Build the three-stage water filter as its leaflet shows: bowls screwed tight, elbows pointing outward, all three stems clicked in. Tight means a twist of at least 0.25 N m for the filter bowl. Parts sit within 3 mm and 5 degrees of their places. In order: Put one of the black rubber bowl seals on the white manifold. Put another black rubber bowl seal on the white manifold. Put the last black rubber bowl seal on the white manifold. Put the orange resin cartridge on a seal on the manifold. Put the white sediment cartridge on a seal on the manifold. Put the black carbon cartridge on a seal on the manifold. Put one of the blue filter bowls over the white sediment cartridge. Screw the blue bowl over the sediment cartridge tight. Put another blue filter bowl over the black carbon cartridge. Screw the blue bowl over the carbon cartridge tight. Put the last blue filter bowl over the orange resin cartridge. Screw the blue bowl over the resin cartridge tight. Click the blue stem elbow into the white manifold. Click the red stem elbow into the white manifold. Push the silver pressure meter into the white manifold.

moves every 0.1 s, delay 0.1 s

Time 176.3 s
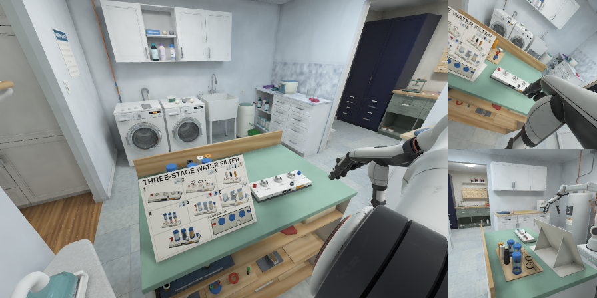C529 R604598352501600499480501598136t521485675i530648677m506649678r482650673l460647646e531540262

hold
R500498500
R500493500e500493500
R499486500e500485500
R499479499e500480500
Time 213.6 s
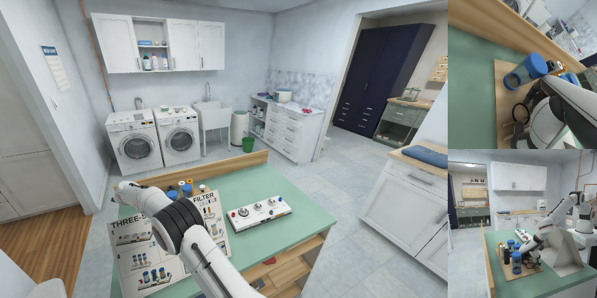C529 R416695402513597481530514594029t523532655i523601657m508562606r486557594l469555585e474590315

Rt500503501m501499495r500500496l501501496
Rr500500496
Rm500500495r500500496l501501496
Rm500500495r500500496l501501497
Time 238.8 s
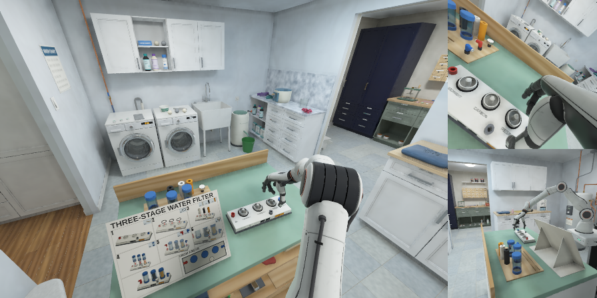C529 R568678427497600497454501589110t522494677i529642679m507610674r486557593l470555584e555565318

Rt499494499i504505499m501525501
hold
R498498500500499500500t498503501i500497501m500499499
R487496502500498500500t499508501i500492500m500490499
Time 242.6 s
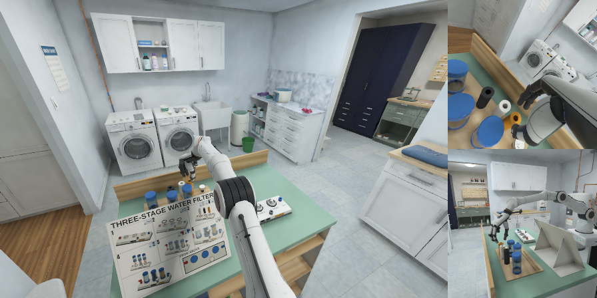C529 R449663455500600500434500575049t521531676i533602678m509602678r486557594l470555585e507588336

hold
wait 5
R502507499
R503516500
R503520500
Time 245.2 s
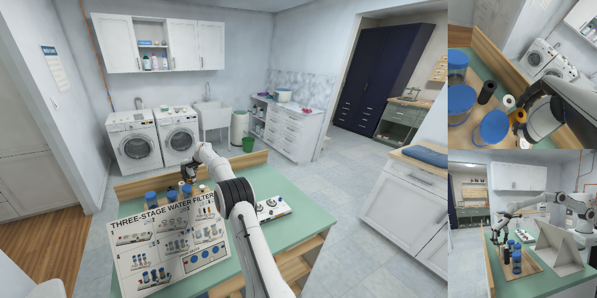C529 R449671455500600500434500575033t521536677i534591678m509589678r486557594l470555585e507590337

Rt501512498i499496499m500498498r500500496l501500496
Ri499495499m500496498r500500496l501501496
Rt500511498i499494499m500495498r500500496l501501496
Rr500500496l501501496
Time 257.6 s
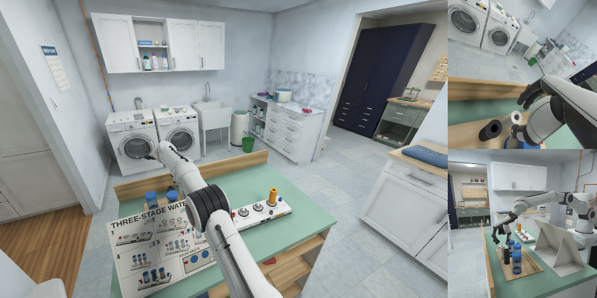C529 R437663450500600500524500597051t521530677i534602678m509602678r486557594l470556584e490591329

hold
hold
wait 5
R503508500
R504516501
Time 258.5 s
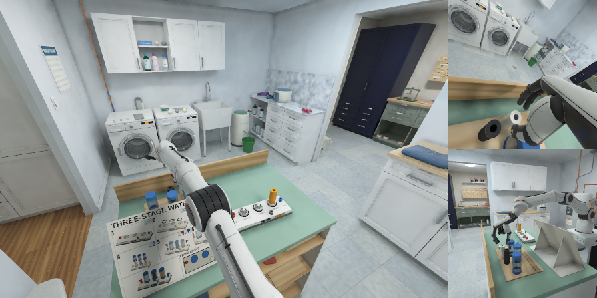C529 R438664450500600500524500597051t521530677i534602678m509602678r486557594l470556584e490591329

R503520500
R502516500
R501509499
hold
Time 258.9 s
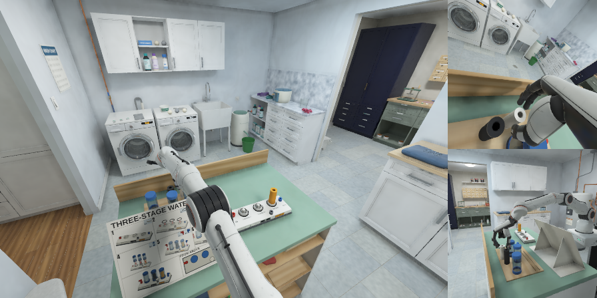C529 R438671450500600500523500597051t521530677i534602678m509602678r486557594l470556584e490592330

hold
Rt500503500i500497500m500498500
Rt500505500i500495500m500496500
R502499499i500495500m500496500
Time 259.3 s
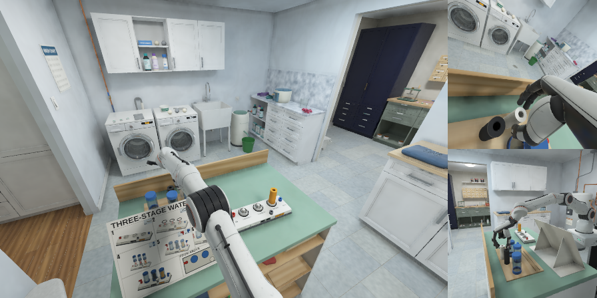C529 R438671450500600500524500597048t521532677i534601678m509601678r486557594l470556584e489592330

Rt500504500i500495500m500496500
Rt500504500i500495500m500496500
Rt500504500i500495500m500496500
Rt500504500i500495500m500496500
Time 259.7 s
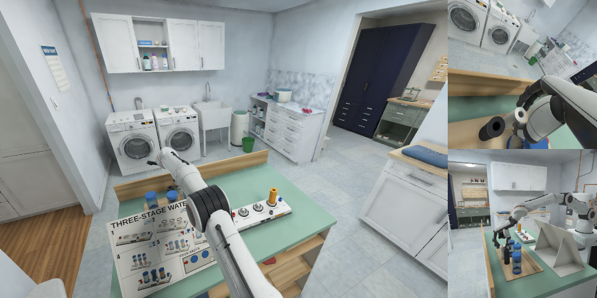C529 R438671450500600500524500597035t521538677i534593678m509595678r486557594l470556584e490592330

Rt500504500i500495500m500496500
Rt500499500i500498500m500496500
Rt500499500i499500500m500496501
Rm500496501
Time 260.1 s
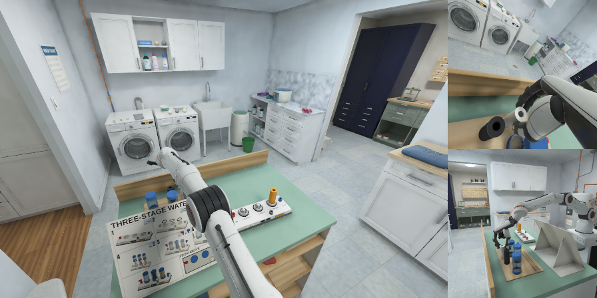C529 R438671450500600500524500597032t521537677i534591678m509590678r486557594l470556584e490592330

Rm500499500
Rt501508498i500496499m500498498r500500499l500500499
Rt501513497i500493498m500497497r500500496l500500496
Rt501509498i500495498m500497498l501501496
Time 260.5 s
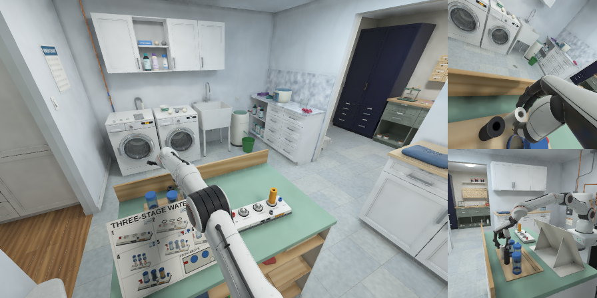C529 R438671450500600500524500597030t521539676i534590678m509589678r486557593l470556584e490592330

Rt501509499i499494499m500496499r500500496l501501496
Rt501511498i499494499m499495499r500500496l501501496
Rt501512497r500500496
Rt501513497i499492498m499494498r500501496l500501497
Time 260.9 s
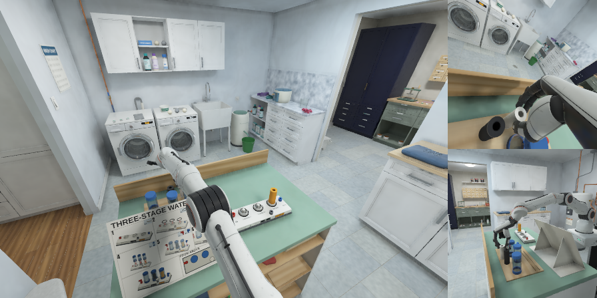C529 R438671450500600500524500597028t521540677i534590678m509589678r486557587l470557578e490592330

R501497500m500494498r500501496l500501497
R503487502r499501496l500501497
R508476505
R520468508500497501500t502513497i498492498m500494498r499501497l500501497
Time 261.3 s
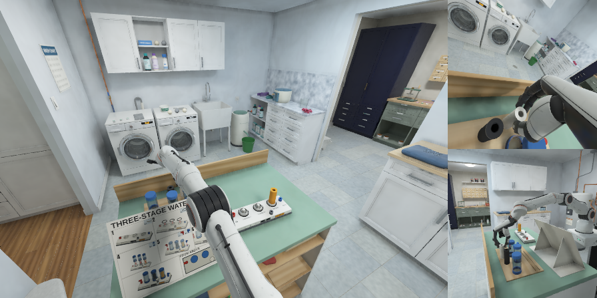C529 R439668451500600500524500597028t521540676i534589678m509589678r486558583l470558575e490592330

R531470507500495501500r500502498
R539476500500492500500r500502498
R541484490500490500500t502516496i498490497m500493497r500502499
R543489483500489501500t502518496m500492497r499502499
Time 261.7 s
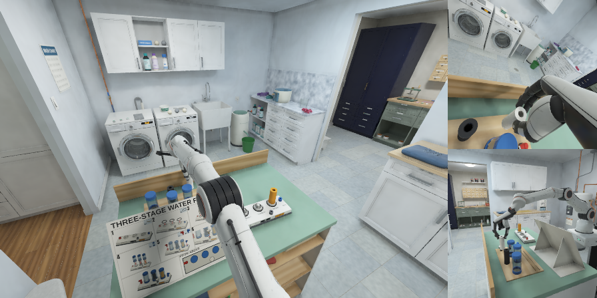C529 R452657453500600500514500599028t521540676i534590678m509588678r486560580l469559572e497583328

R545492478500488501500i498489497
R546493475500487500500
R545494473500487500500
R544494473500488500500
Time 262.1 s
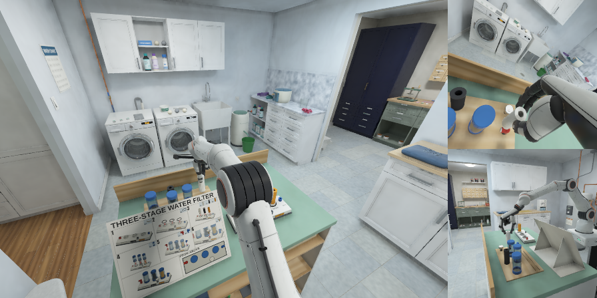C529 R471654443500600501495499600027t521540677i534589678m509588678r485561580l469559572e510564317

R544494473499488500500
R546493473499489500500
R545492474499490501500
R545493475499491500500
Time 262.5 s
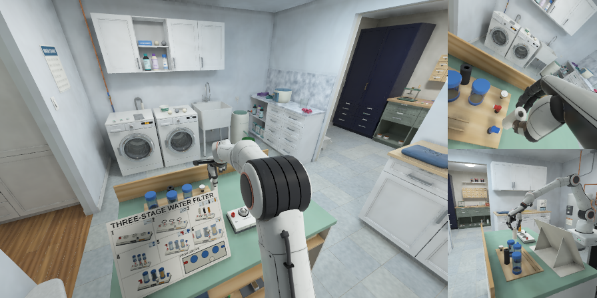C529 R492652430500600502476498597027t521540677i534589678m509588678r485561580l469559572e524551303

R545495476498491500500
R546499475498491500500
R545503475499492500500
R543506476499493500500
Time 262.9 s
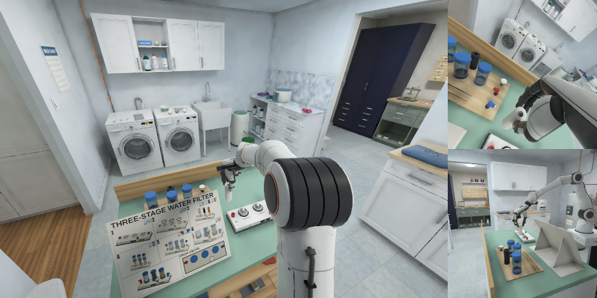C529 R512652419500600502463498593027t521540677i534589678m509588678r485561580l469559572e531547294

R540509477498493500500
R534512481498494500500
R524511487499495500500
R513508492
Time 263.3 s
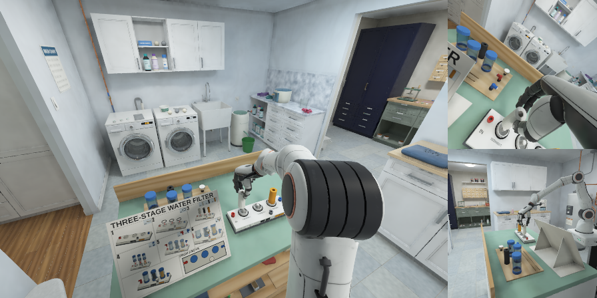C529 R525656412500600501456499590027t521540677i534589678m509588678r485561580l469559572e534546292

R504504496499499500500
R500500499t502517496
Rt502512497i499492497m500495498l500501500
hold
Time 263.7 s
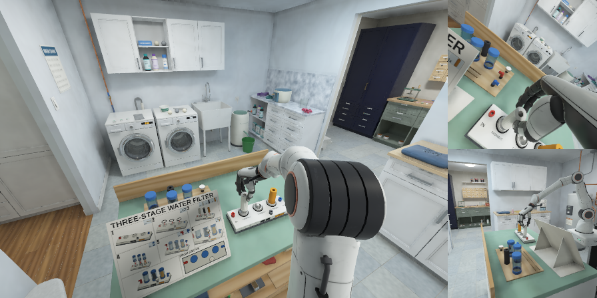C529 R527657410500600500454499589027t521540677i534589678m509588678r485561580l469559572e536546292

hold
hold
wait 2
R499499499
hold
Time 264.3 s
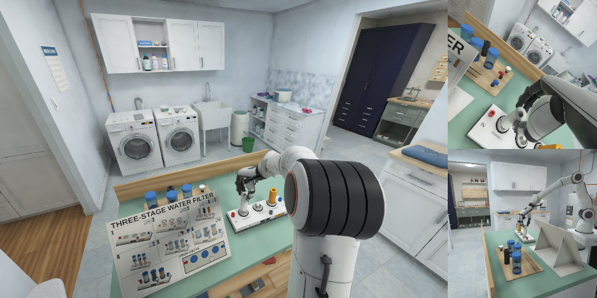C529 R527657411500600500454500589028t521540677i534589678m509588678r485561580l468560572e535546292

hold
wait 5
R501503500
R501508501
R501511500
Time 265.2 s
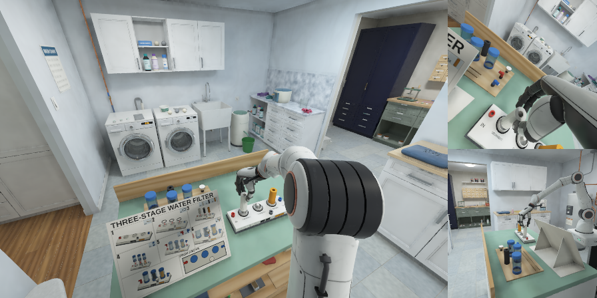C529 R527658411500600500454500589028t521540677i534589678m509588678r485561580l468560572e535546293

R500512499
R500511499
R500510499
R500507499
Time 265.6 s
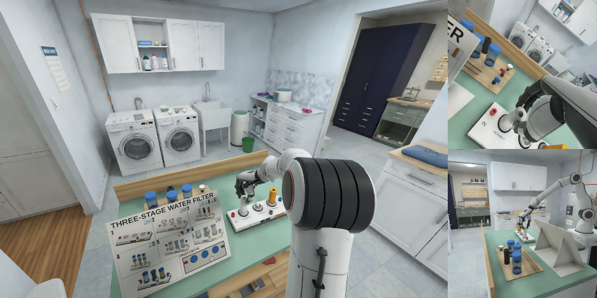C529 R527664411500600500454500589028t521540677i534589678m509588678r485561580l468560572e536547295

R500505499
R500503499
Rt502514497i498492498
Rt502516496i498491498m499494498
Rt502518496i498490498m499493498
Rt502514497i499492498m500495498
R501501499t501505499i500497499m500498499
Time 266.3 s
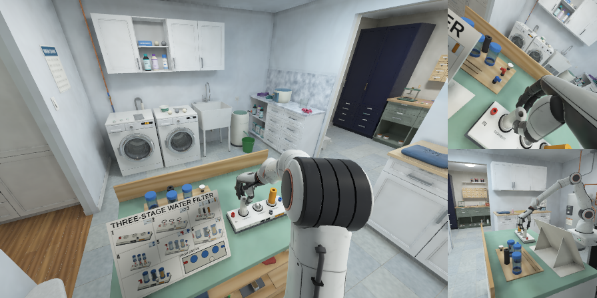C529 R527665411500600500454499589028t521540677i534589678m509588678r485561580l468560572e536548297

Rt500499500i500501500m501501500
Rt500498500i500502500m500501500
Rt500498500i499502500m500502500
Rt500498500i500502500m500503500
Rt500495500i500507500m500508500r500499502l500499502
Rt500492500i500510500m500511500r500500505l501496504
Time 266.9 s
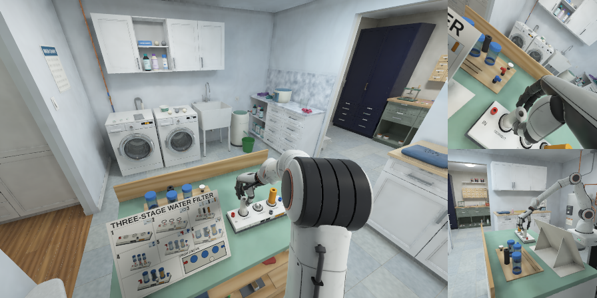C529 R527666411500600500454500589033t521537677i534592678m509591678r485561580l468560572e536548297

Rt500495500m500509500r500499506l501498504
Rr500499504l501498507
Rr501496506
Rr500498507l501500503
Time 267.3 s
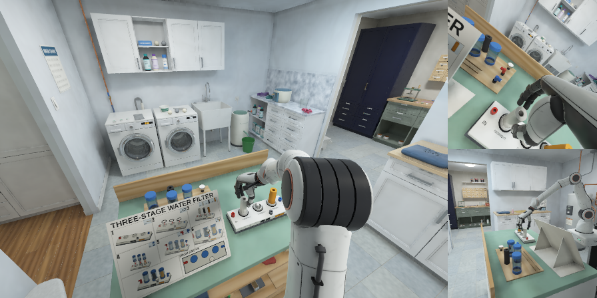C529 R527666411500600500454500589050t521531677i534602678m509602678r485559586l469556579e536548297

Rr500499506l501500502
R499497499r500500503l501500502
R496486499r500500502l500500502
R491475500500499500500l500500502
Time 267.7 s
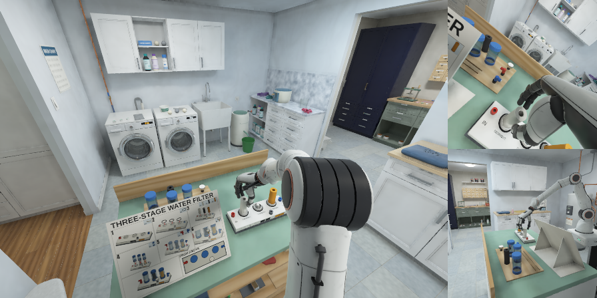C529 R527666411500600500454500589050t521531677i534602678m509602678r486557593l469556582e536548296

R475474502500497499500r500500501
R460481505501495499500
R450490509501493499500l501499501
R449496511501492499500
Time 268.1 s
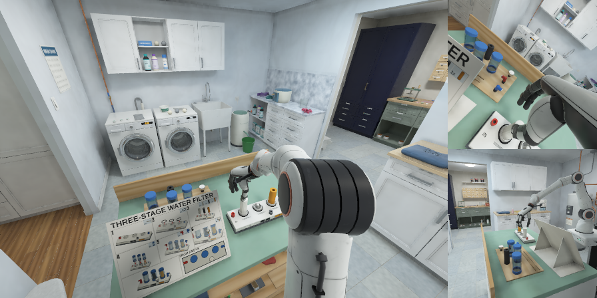C529 R516656413501600501451499587050t521531677i534602678m509602678r486557594l469556584e533546293

R447500512501492499500
R448499513502492500500
R448498514502491500500
R450497514503490500500
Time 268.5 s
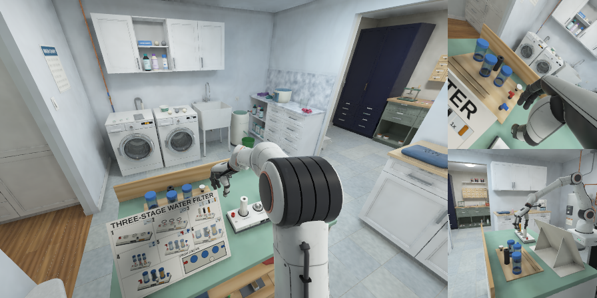C529 R491655419503600502439500580050t521531677i534602678m509602678r486557594l470555584e526551302

R448496513503489500500
R448495512503489499500
R449494512503488499500
R449494513503487500500
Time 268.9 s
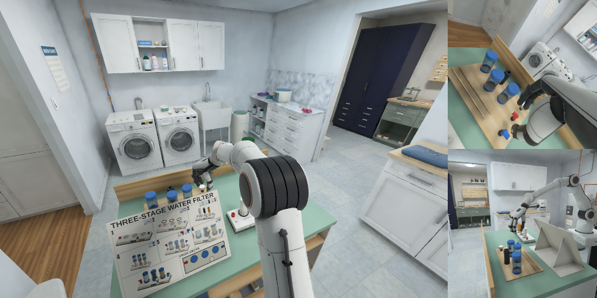C529 R472654425505600505429500570050t521531677i534602678m509602678r486557594l470555584e520555308

R449495513503487500500
R449498512504487499500
R449502512504486499500
R451507513503486500500
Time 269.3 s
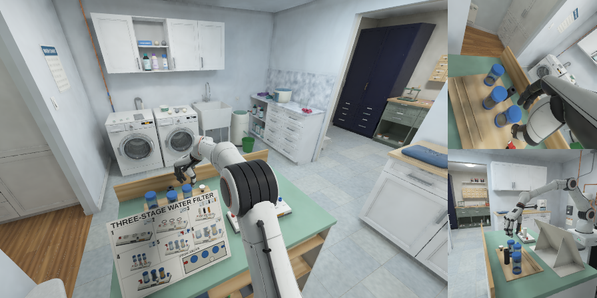C529 R447653432507599511415500553050t521531677i534602678m509602678r486557594l470555584e508567319

R454514514503487500500
R458519514503488500500
R469519510503491500500
R481517507502494501500
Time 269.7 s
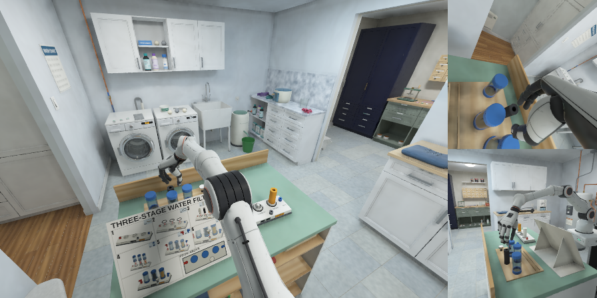C529 R427659438507599515407501536050t521531677i534602678m509602678r486557594l470555584e499583329

R492509504
R499503502
hold
hold
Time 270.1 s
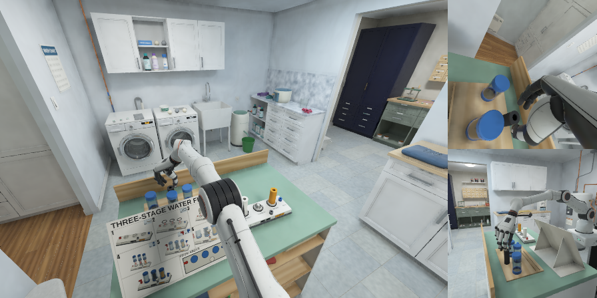C529 R423663440506599516405501532050t521531677i534602678m509602678r486557594l470555584e498587331

hold
R501499499
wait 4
R502498500
hold
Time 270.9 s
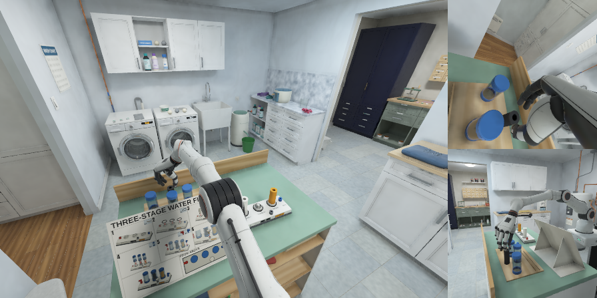C529 R423663440505599516405500532050t521531677i534602678m509602678r486557594l470555584e498587331

hold
hold
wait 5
R503507499
R503516499
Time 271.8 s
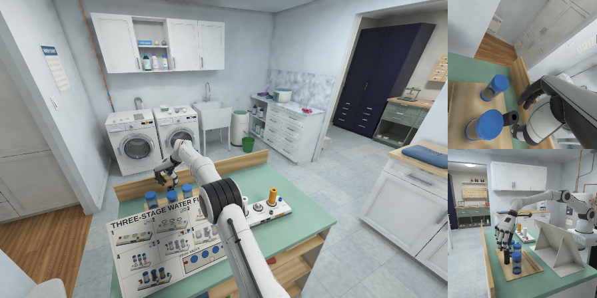C529 R424664440505599516405500532050t521531677i534602678m509602678r486557594l470555584e498587331

R502520499
R501516499
R501509499
hold
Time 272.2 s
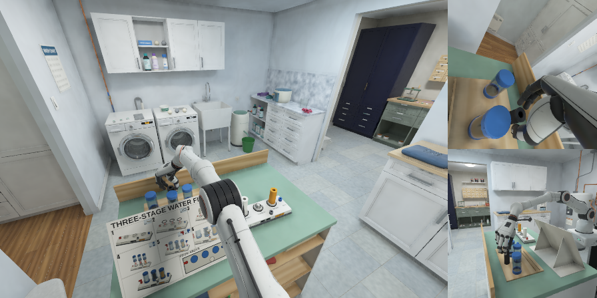C529 R424672440506599516405500532050t521531677i534602678m509602678r486557594l470555584e498589332

hold
R502498499t500503500i500496500m500498500
Rt500506500i500494500m500495500
Ri500494500
Rt500505500i500494500m500495500
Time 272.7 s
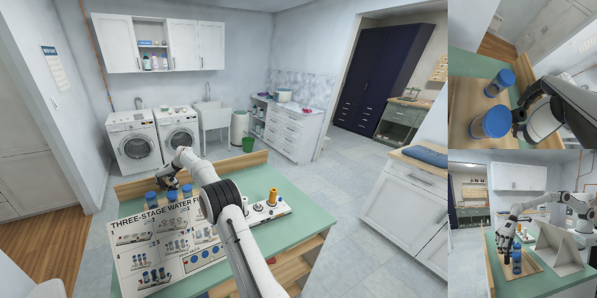C529 R424672440505599516405500532044t521533677i534598678m509600678r486557594l470555584e498588332

Rt500504500i500494500m500495500
Rt500504500i500494500m500495500
Rt500504500i500493500m500495500
Rt501500500i500498499m500495500
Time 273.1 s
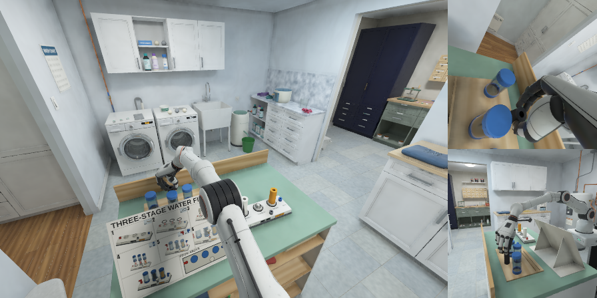C529 R424672440505599516405500532032t521539677i534592679m509593678r486557594l470555584e498588332

Rm500495500
Rt501503499i499496499m499500500
Rt500511498i499493499m500499499r500500498l500500499
Rt500516496i499491498m500497498r500500496l501500496
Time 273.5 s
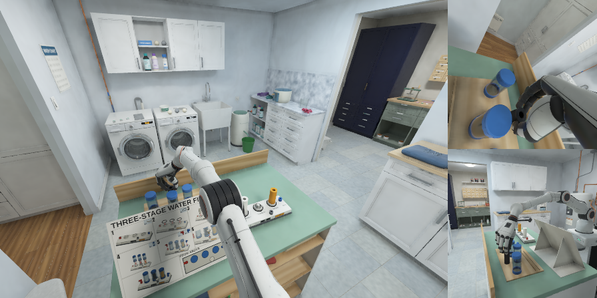C529 R424672440505599516405500532030t522538677i534590678m509589678r486557594l470555584e498588332

Rm500495498r500500496l501501496
Rt502514497r500500496l501501496
Ri498491498r500500496l501501496
Rm500494498r500500496
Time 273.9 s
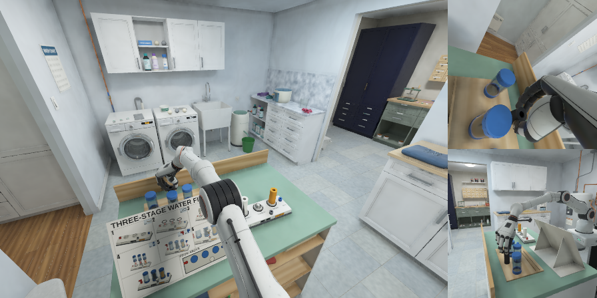C529 R424672440505599516405500532028t520540676i535589678m509590678r486557590l470556580e498588332

Rt502514497r500501496l500501497
R502497500t502515496r500501496l500501497
R506488505t502516496r500501496l500501497
R512477510501502500500i498490497r499501496l500501497
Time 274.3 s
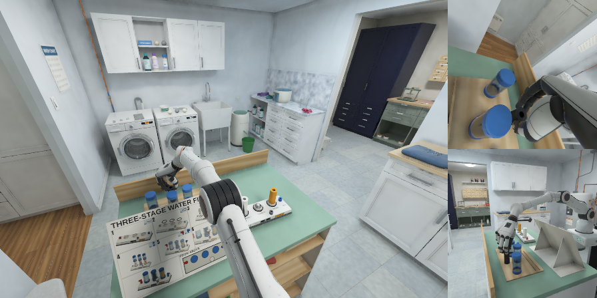C529 R424671440505599516405500532028t520540677i534589679m509589678r486558584l470557576e498588332

R523472518500503500500t502517496
R533472523500504500500m499493498r499502498l500501498
R543478523t502518495i498489496m499493497l500501499
R548480518500502500500r500502499
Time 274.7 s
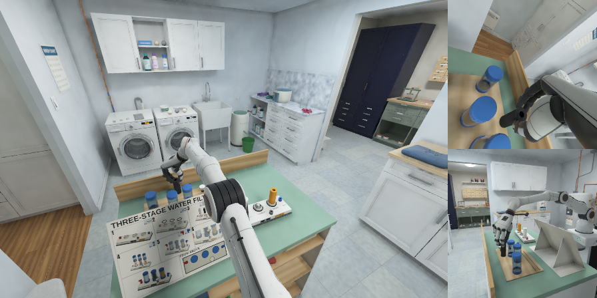C529 R433661447506598516407500536027t521540677i534589679m509589678r486559581l469559573e502590334

R552484510m500493497r500502499
R553487504
R554490498
R555491494
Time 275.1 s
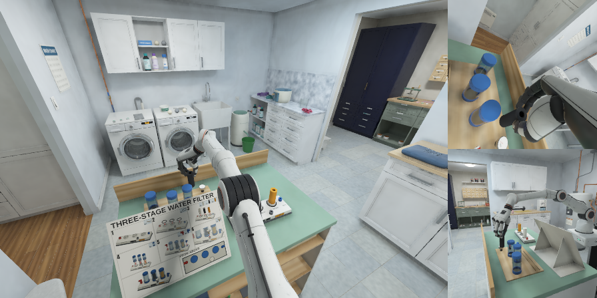C529 R457654453506598517407499538027t520540676i534589678m509589677r486561580l469559572e514582334

R554492491
R553494489
R553494486499502499500
R552494483499505499500
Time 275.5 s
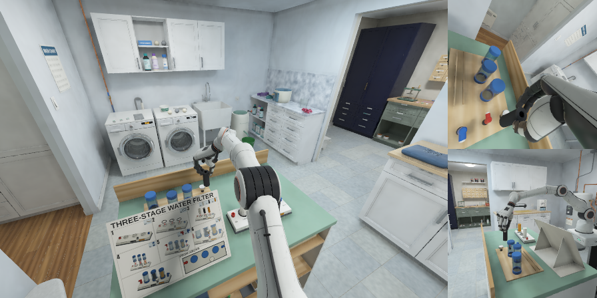C529 R480652449506598517408499538027t520540676i534589678m509589677r486561580l469559572e524571328

R551494481499507499500
R550495480499508500500
R550496478499509500500
R550498477499510499500
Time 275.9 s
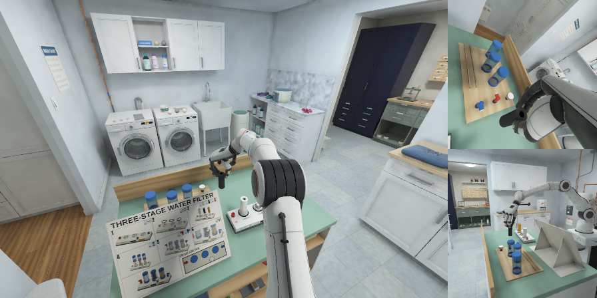C529 R502649441507598516412499548027t520540676i534589678m509589677r486561580l469559572e532560317

R548499476499509499500
R547501476499508499500
R549504475499507499500
R548507476499504499500
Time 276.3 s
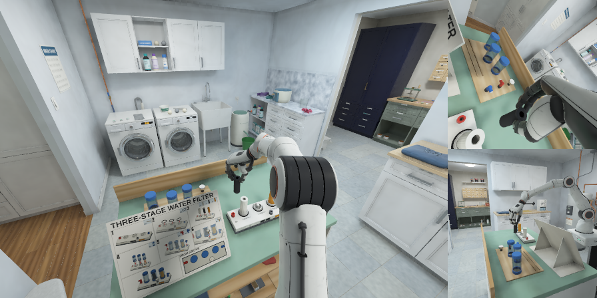C529 R521649432509598515419498558027t520540676i534589678m509589677r486561580l469559572e536555309

R547509477499502499500
R543511479
R535512483
R524512488
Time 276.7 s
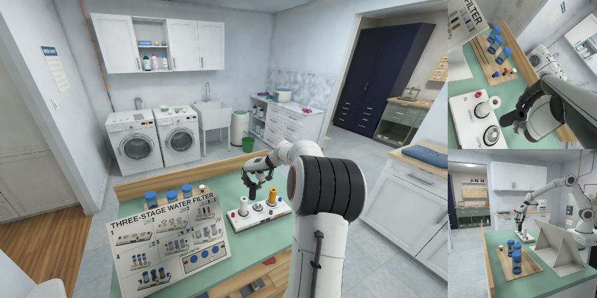C529 R543654421510598515421499561027t520540676i534589678m509589677r486561580l469559572e543552303

R511508494
R503503497
hold
hold
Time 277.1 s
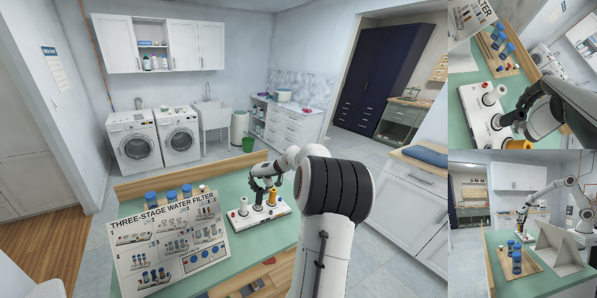C529 R547657419510599514421499561027t520540676i534589678m509589677r486561580l469559572e544552303

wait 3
R499499499
hold
R499499498
hold
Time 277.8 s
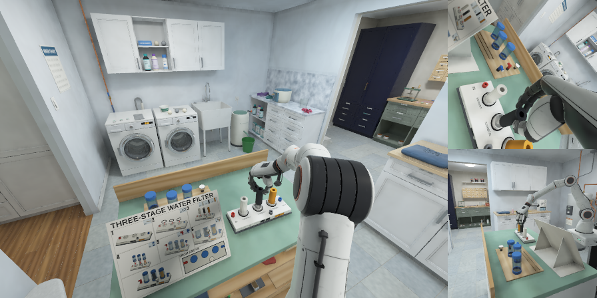C529 R547657419510598514421500561027t520540676i534589678m509589677r486561580l469559572e544552303

hold
hold
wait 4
R501500499498500502500
R501501499496500503500
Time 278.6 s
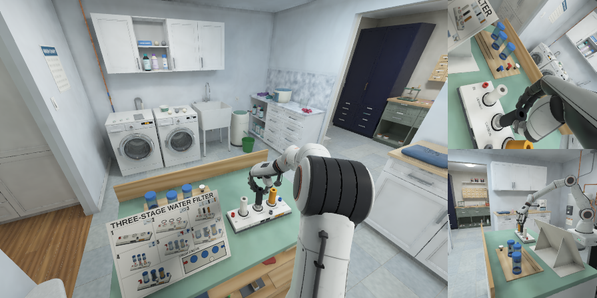C529 R547657419510599513421500561027t520540676i534589678m509589677r486561580l469559572e544552303

R501505499497500503500
R501509499
R500511499
R500510499
